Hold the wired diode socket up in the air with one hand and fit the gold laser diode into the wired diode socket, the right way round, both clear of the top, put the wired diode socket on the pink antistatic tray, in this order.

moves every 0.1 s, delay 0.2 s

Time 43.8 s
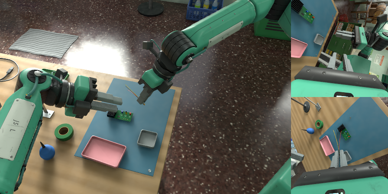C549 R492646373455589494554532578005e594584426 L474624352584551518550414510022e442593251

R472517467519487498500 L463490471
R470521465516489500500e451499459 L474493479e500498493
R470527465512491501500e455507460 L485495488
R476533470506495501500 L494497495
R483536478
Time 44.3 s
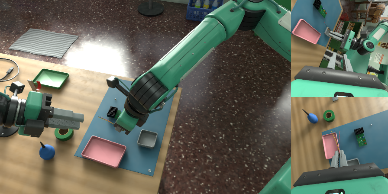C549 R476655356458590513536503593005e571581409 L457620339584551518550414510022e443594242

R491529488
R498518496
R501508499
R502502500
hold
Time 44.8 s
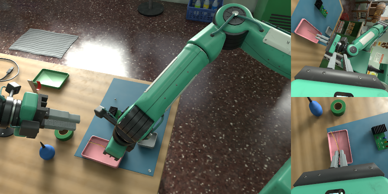C549 R469670348457589515533500594005e559590398 L456620338584551517550414510022e443593242

hold
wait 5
R502499501 L503499501
L504499501
hold
hold
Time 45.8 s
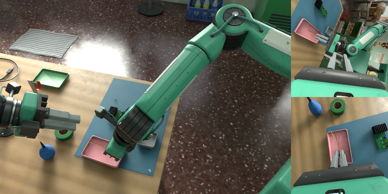C549 R469671348457589515533500594005e559590398 L456620338584551517550414510022e443593242

hold
R503500499
R505501499
R505503499
R505503499
R505503498
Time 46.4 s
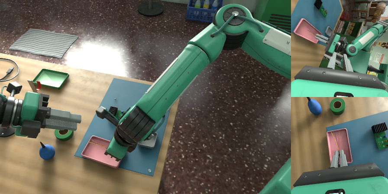C549 R470671348457589515533500594005e559591398 L456620339584551517550414510022e443593242

R505503498
R504503499
R502502500
R501502500
hold
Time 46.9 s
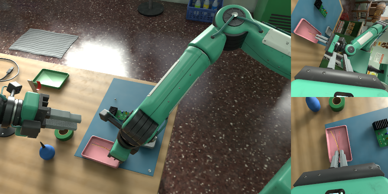C549 R472673347457589515533500594005e559591399 L456620339584551517550414510022e443593242

R501501500
R501501500
R502501499
R502501500
R501501500
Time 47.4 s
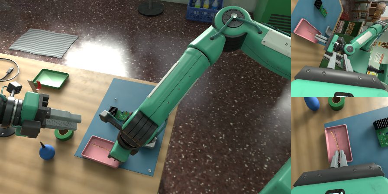C549 R472675347457589515533500594005e559592399 L456620339584551517550414510022e443593242

R501501500
R501502500
R501499500
hold
hold
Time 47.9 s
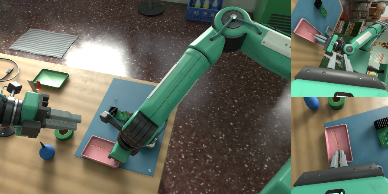C549 R472676347457589515533500594005e559593398 L456620339584551517550414510022e443593242

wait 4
R502498500500500500513
hold
hold
hold
R501498500
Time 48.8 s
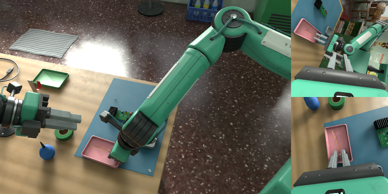C549 R472675347457589514533500594018e559592399 L456620339584551517550414510022e443593242

R501492500
R501484500
R502469499
R502457499
R501457500
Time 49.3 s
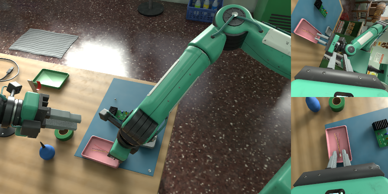C549 R472672347457589515533500594018e559591399 L456620339584551517550414510022e443593242

R501463500
R501473500
R501483500
R501492500
hold
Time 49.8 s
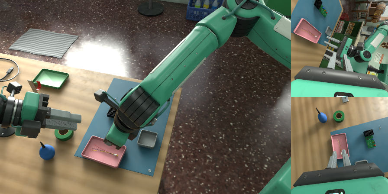C549 R472652347457589514533500594018e562580399 L456620338584551517550414510022e443593242

hold
hold
hold
hold
hold
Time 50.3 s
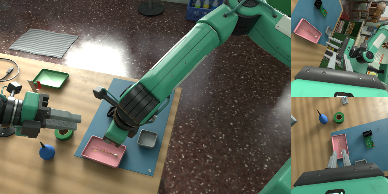C549 R472650347457589514533500594018e563579399 L456620339584551517550414510022e443593242

hold
hold
hold
hold
hold
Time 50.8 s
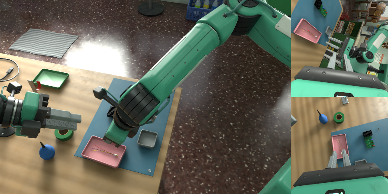C549 R472650347457589514533500594018e563579399 L456620339584551517550414510022e443593242

done
